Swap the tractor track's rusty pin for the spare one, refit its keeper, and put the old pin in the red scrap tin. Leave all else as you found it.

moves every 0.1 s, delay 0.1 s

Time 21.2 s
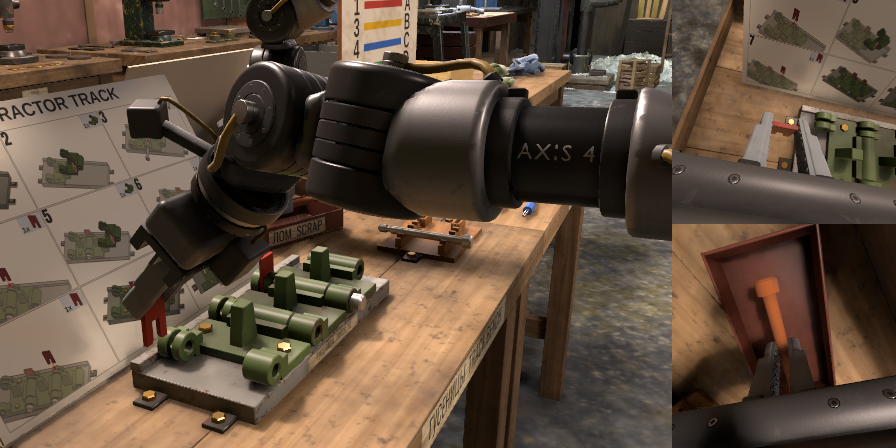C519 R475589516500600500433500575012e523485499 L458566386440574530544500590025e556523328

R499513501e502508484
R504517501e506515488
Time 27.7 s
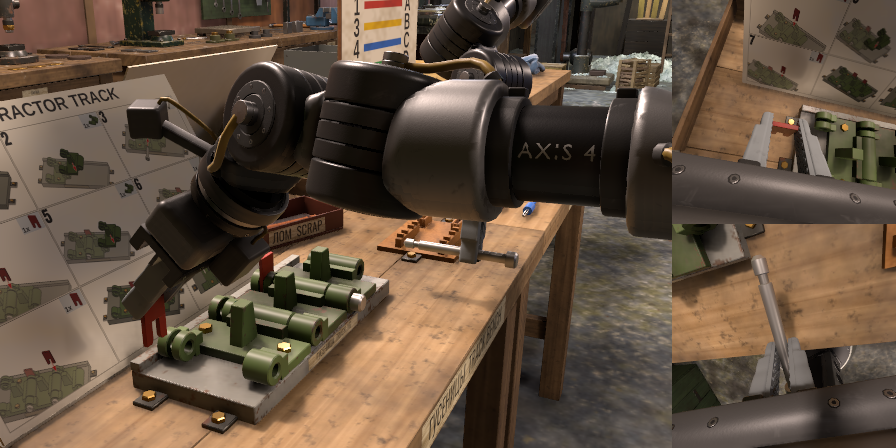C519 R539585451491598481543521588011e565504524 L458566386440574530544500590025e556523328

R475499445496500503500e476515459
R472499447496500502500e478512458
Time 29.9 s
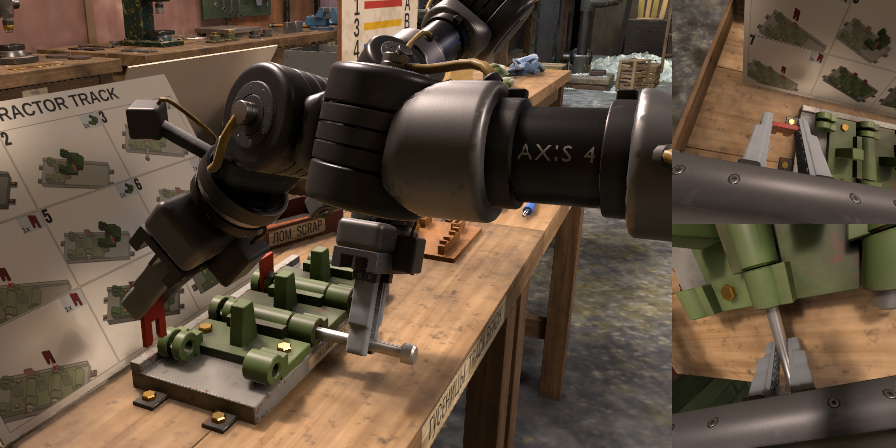C519 R502591409484593468541536584011e543511486 L458566386440574530544500590025e556523328

R486499507
R493499503
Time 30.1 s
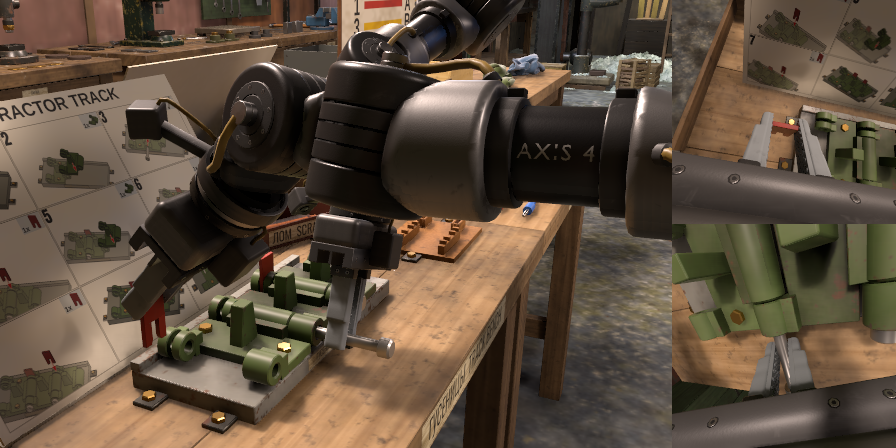C519 R497591412484593468541536584011e541509486 L458566386440574530544500590025e556523328

hold
hold
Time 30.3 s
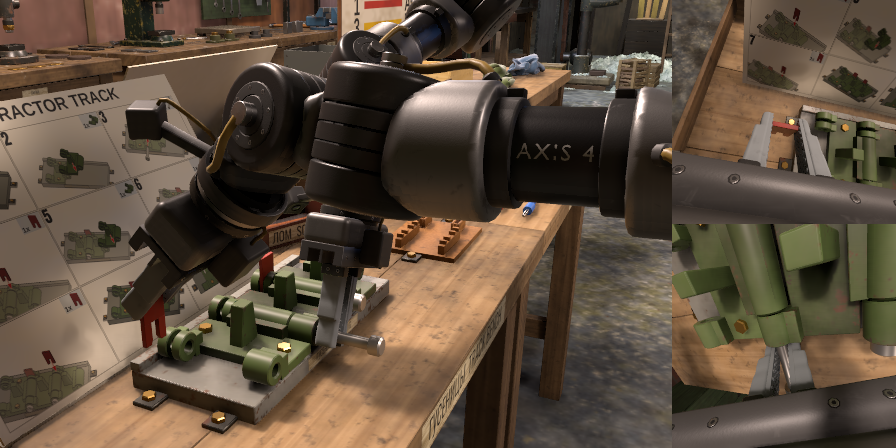C519 R496591412484593468541536584011e540508486 L458566386440574530544500590025e556523328

hold
R500500500500500500519
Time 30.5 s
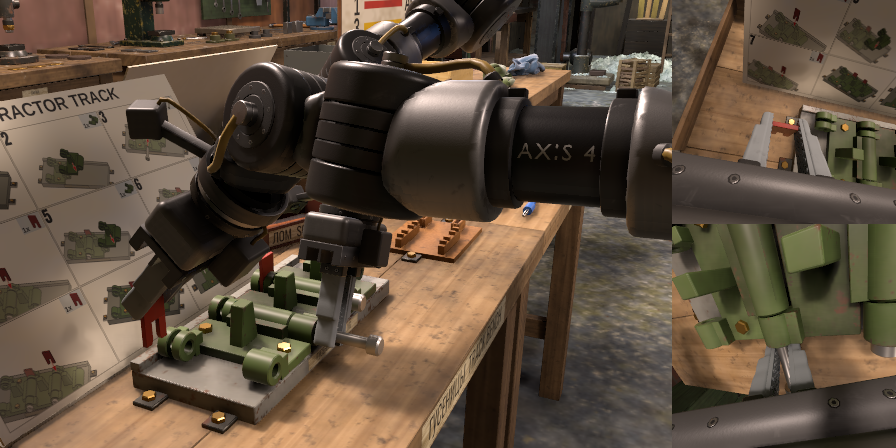C519 R496591412484593468541536584011e540508486 L458566386440574530544500590025e556523328

hold
hold
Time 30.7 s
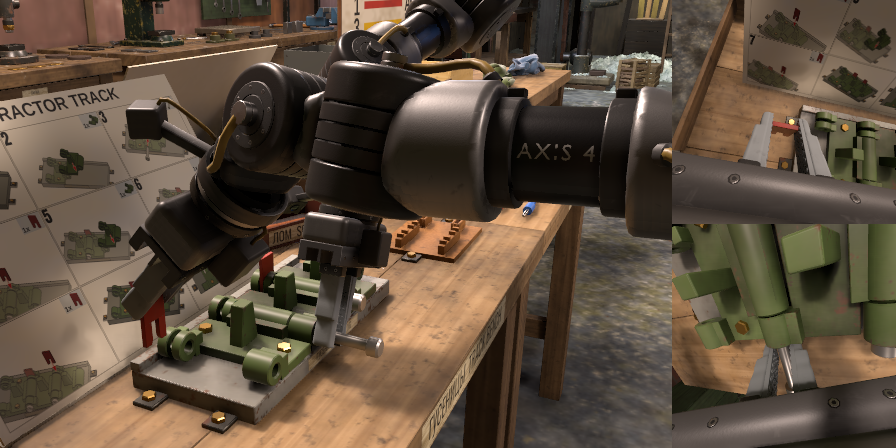C519 R495591412484593468541536584022e540508486 L458566386440574530544500590025e556523328

hold
R504500499
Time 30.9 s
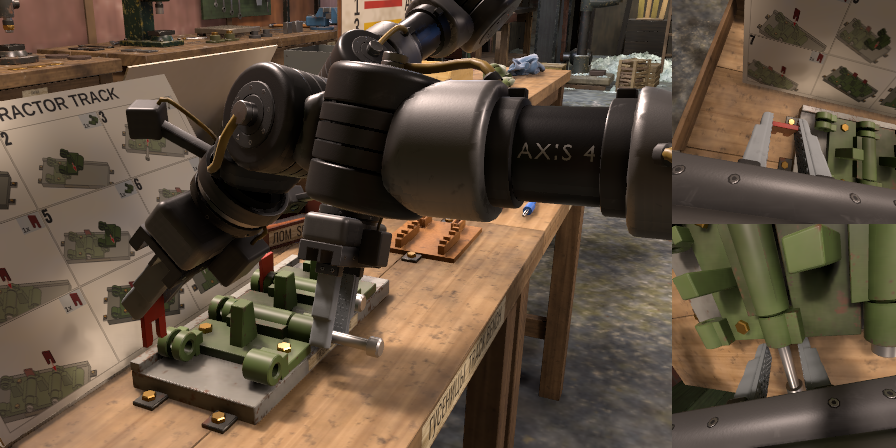C519 R495591412484593468541536584030e540508486 L458566386440574530544500590025e556523328

R509501497
R518501492
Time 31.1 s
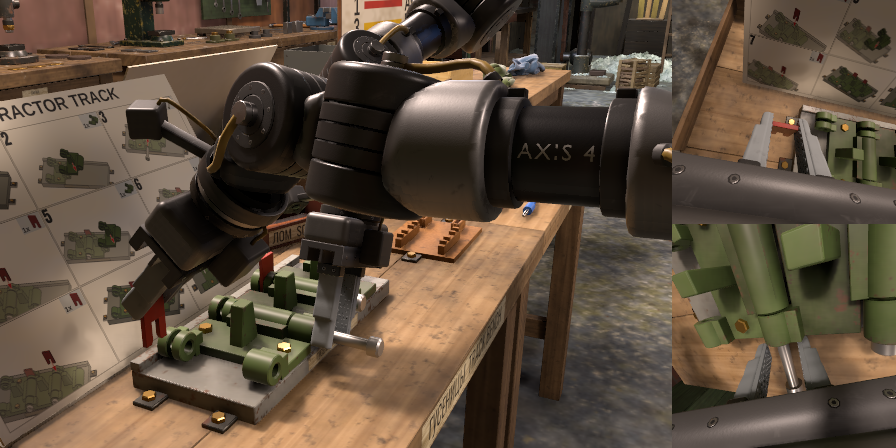C519 R496591412484593468541536584030e540508486 L458566386440574530544500590025e556523328

R527501487
R530501485
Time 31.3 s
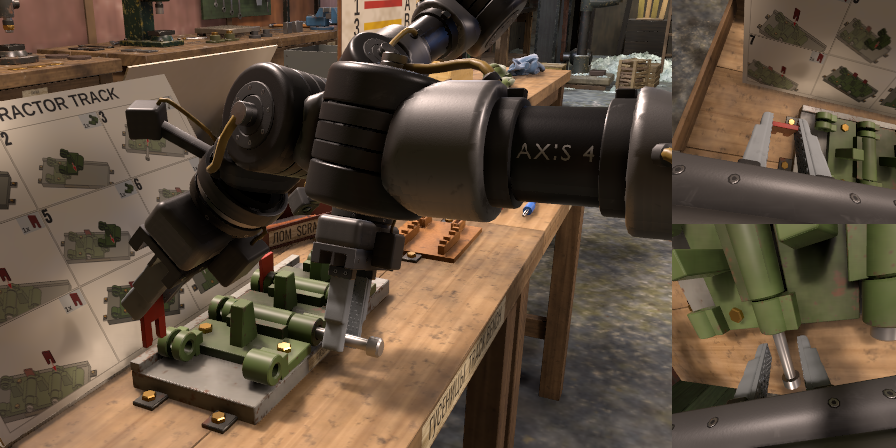C519 R500591410484593468541536584030e542509486 L458566386440574530544500590025e556523328

R523501488
R514500492
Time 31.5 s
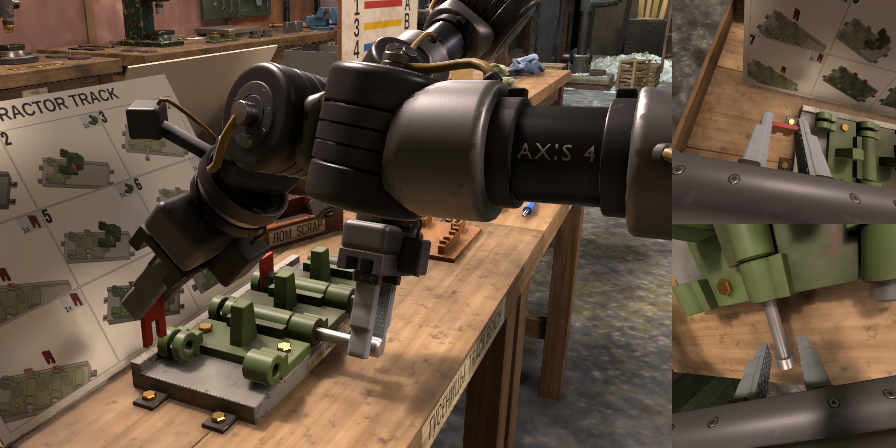C519 R506592407484593468541536584030e545512486 L458566386440574530544500590025e556523328

Re499500499
hold
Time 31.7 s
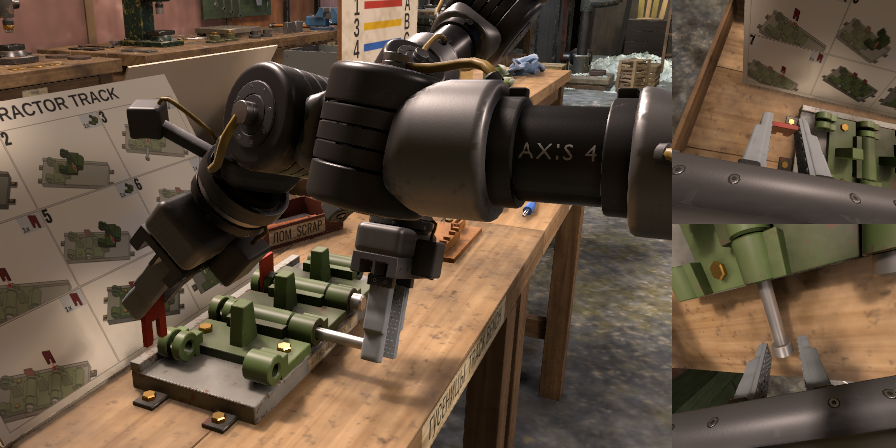C519 R509592406484593468541536584030e546513486 L458566386440574530544500590025e556523328

hold
hold
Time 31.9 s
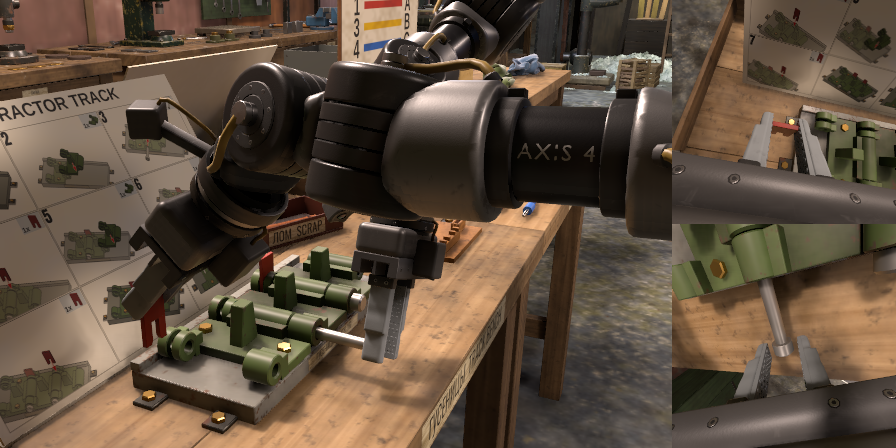C519 R508592406484593468541536584030e546512486 L458566386440574530544500590025e556523328

R501500500500500500470
hold
hold
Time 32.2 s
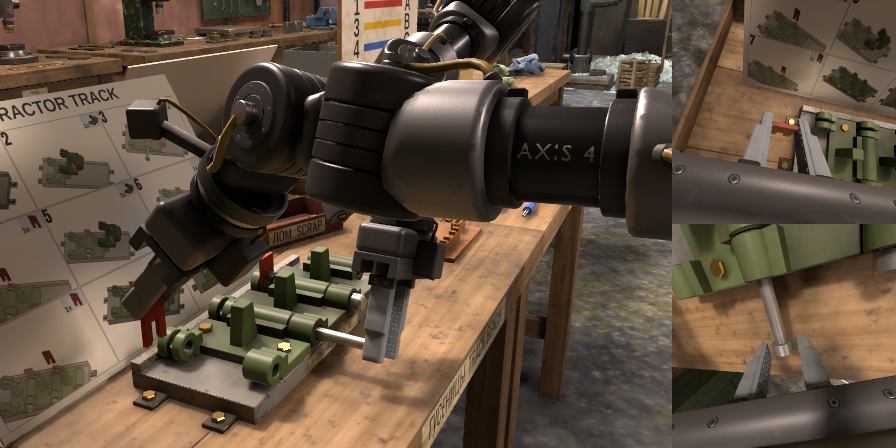C519 R508592406484593468541536584030e545512486 L458566386440574530544500590025e556523328

hold
hold
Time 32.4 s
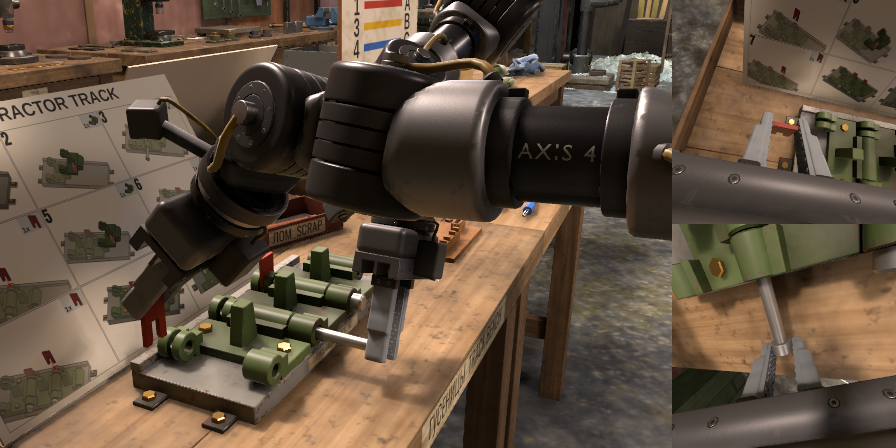C519 R509592406484593468541536584020e546512486 L458566386440574530544500590025e556523328

hold
R499500501
R495499503
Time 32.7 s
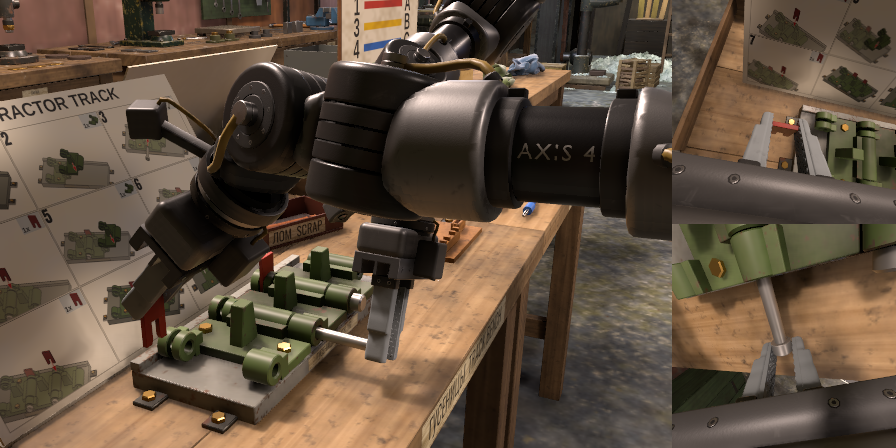C519 R509592406484593468541536584019e546512486 L458566386440574530544500590025e556523328

R490498506
R483498509
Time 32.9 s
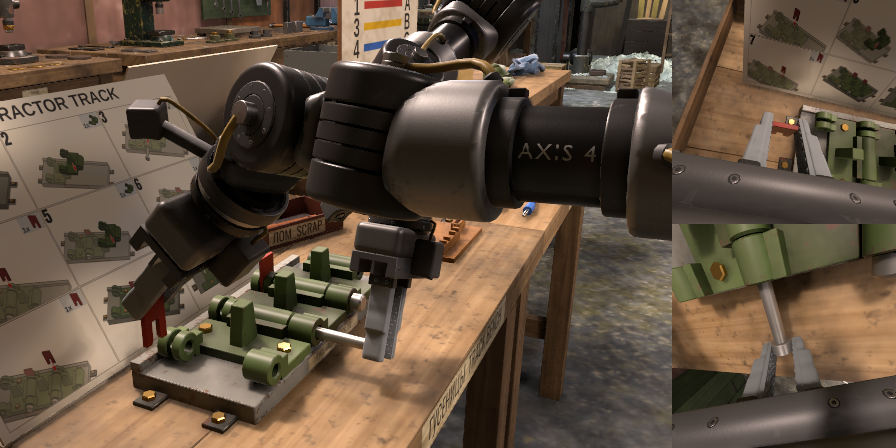C519 R508592407484593468541536584019e545512486 L458566386440574530544500590025e556523328

R478499511
R477499511
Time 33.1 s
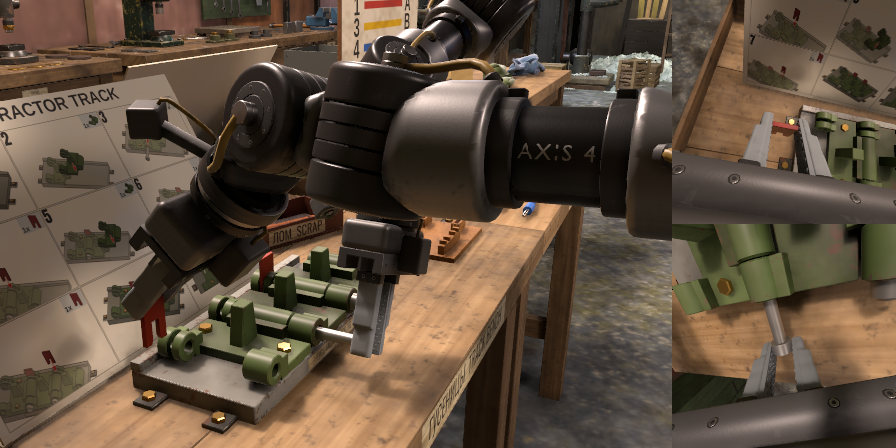C519 R504591409484593468541536584019e544511486 L458566386440574530544500590025e556523328

R480500510
R484499508
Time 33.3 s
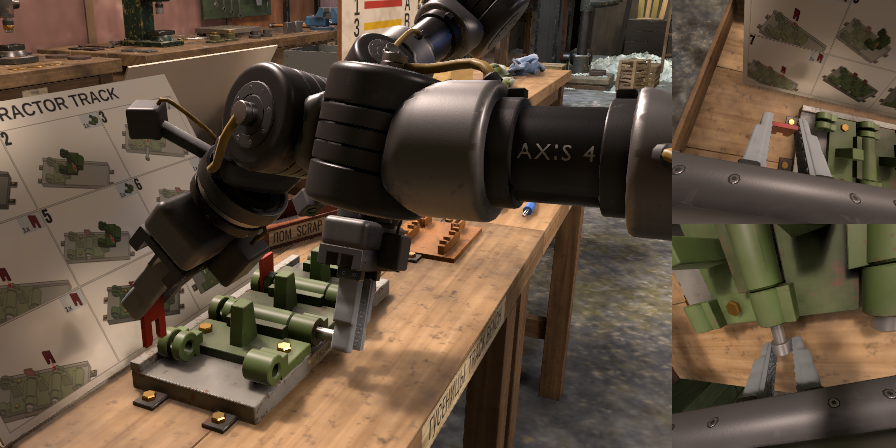C519 R499591411484593468541536584019e542510486 L458566386440574530544500590025e556523328

R489499505
R494499503
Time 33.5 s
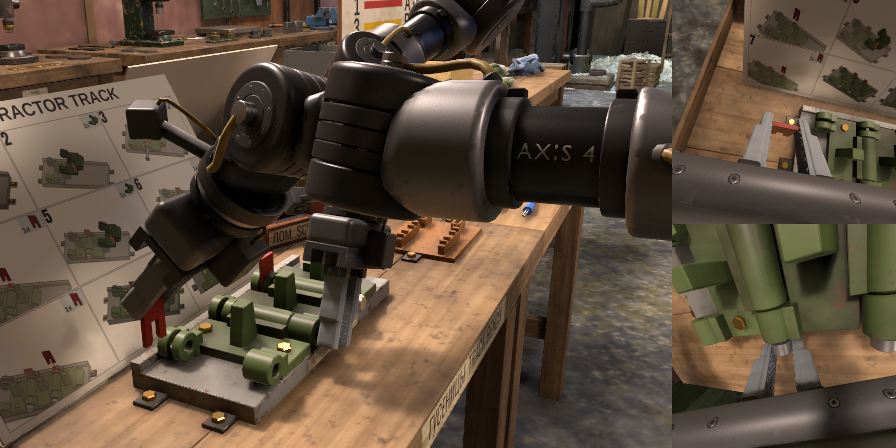C519 R496591412484593468541536584019e541509486 L458566386440574530544500590025e556523328

hold
hold
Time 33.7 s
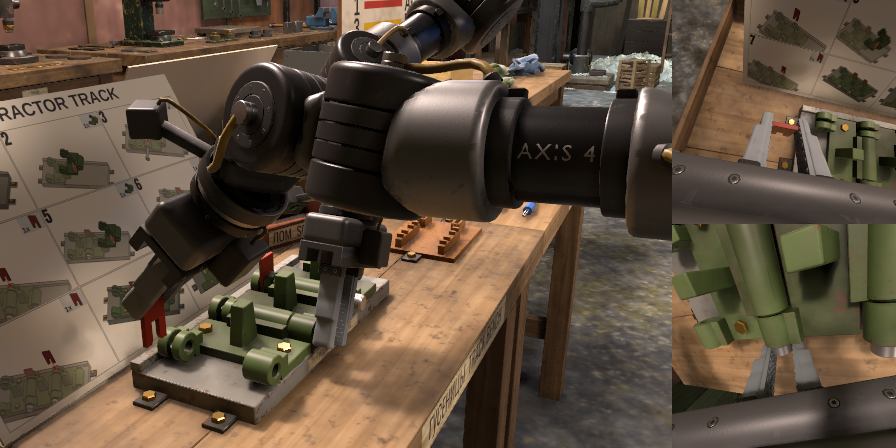C519 R496591412485593468541536584019e540508486 L458566386440574530544500590025e556523328

R498500501501500500515
R499500501501500500513
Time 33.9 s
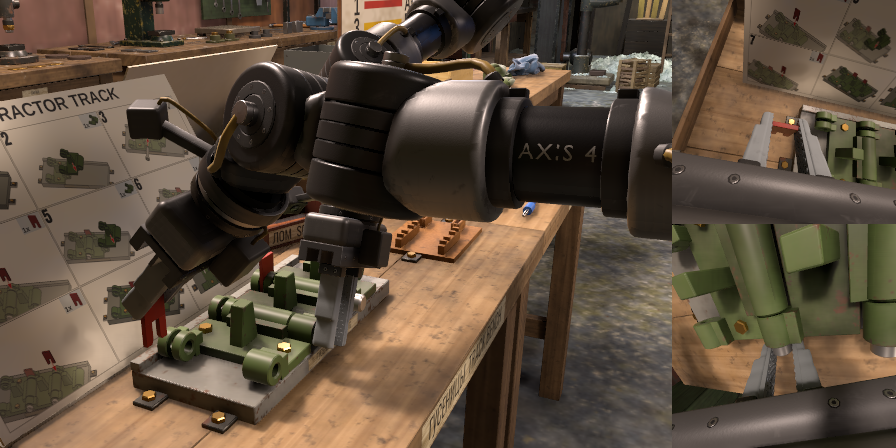C519 R496591412485593468541536584019e540508486 L458566386440574530544500590025e556523328

hold
hold
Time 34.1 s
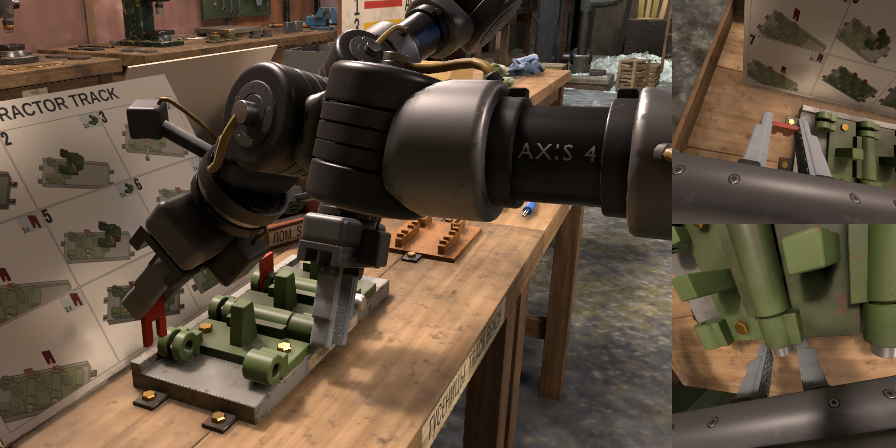C519 R495591413485594468541535584032e540508485 L458566386440574530544500590025e556523328

R501496501 L501500504
R504491502 L503499510
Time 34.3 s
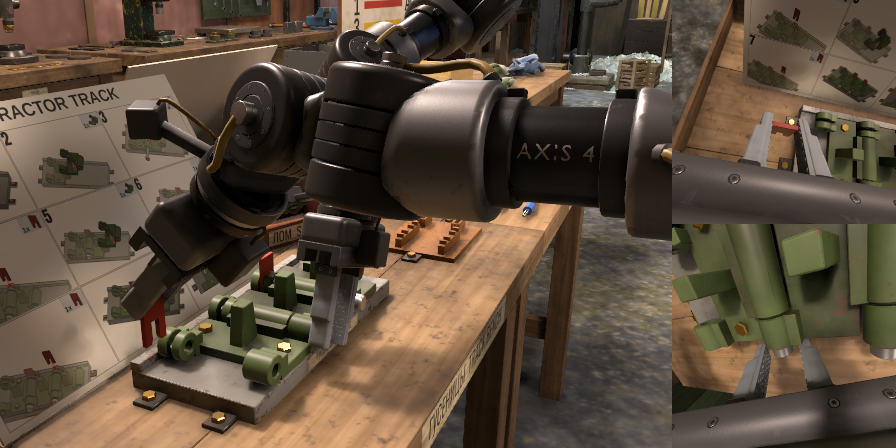C519 R495591413485594468541535584032e540508485 L458566386440574530544500590025e556523328

R510482506e501497516 L505499522
R519474512e505496526 L507499535
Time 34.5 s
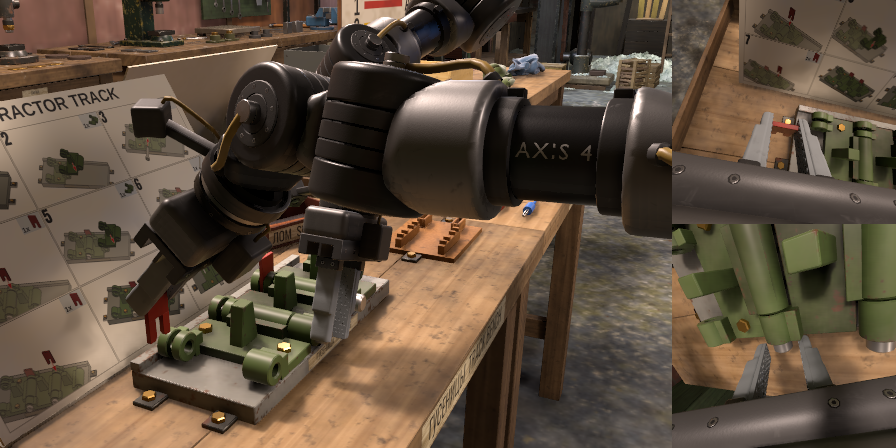C519 R496589413485594468541535584032e540508487 L458566388440574530544500590025e556523329

R526473521e511496534 L509500546
R532479530e518497539 L510499551
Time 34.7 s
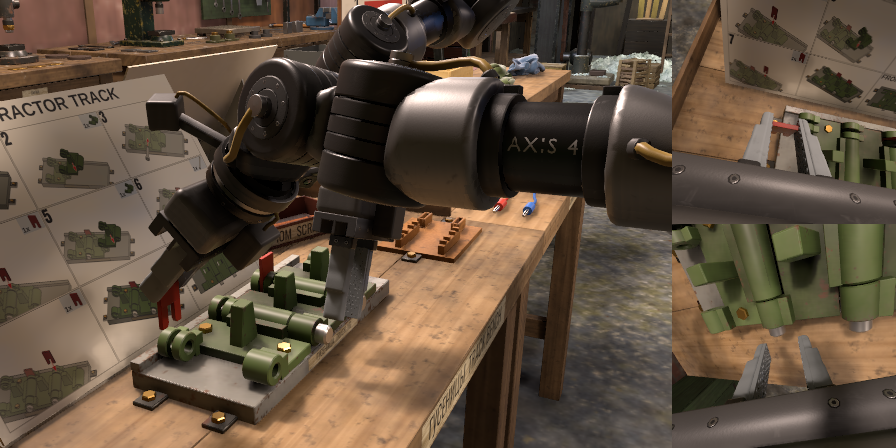C519 R500583416484594468541535584032e541507491 L460566396440574530544499590025e555523333

R534485535e522497541 L511498552
R535488537e525495542 L511498551
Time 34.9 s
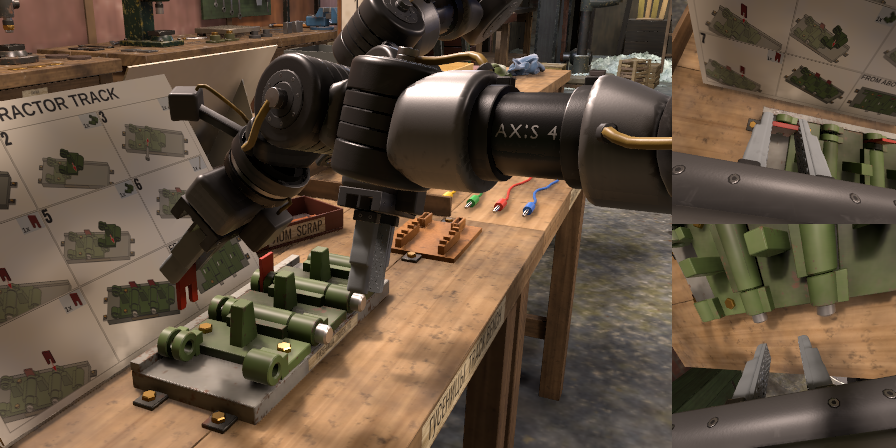C519 R507579423484594468541535584032e544507499 L461566407440574530544500590025e554522339

R536489537e526493542 L511504548
R536489536 L509512543
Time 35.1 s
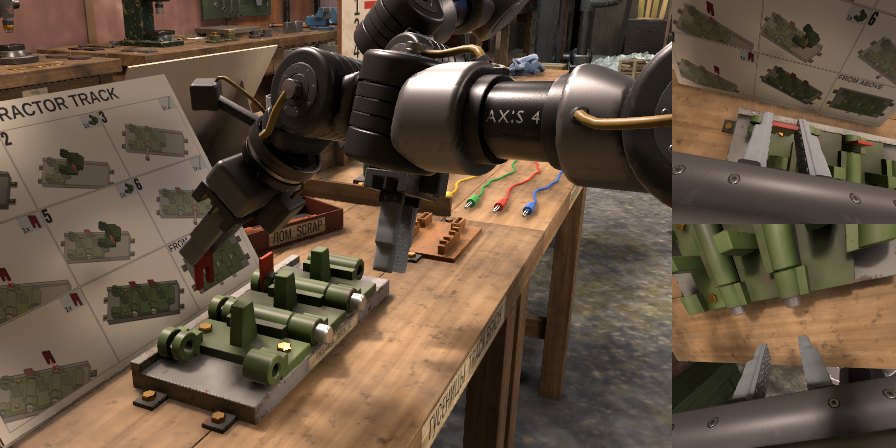C519 R514577430484594468541535584032e549506508 L464566417440574530544500590025e553521345

R535489536 L507518532
R533489534 L504518517
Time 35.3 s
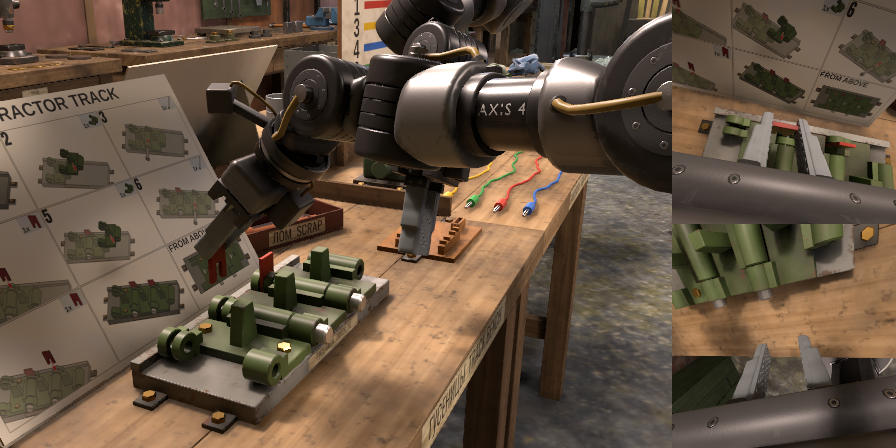C519 R521574437484594468541535584032e554504516 L465569425440574530544500590025e552520352

R528491529 L501514505
R520493520
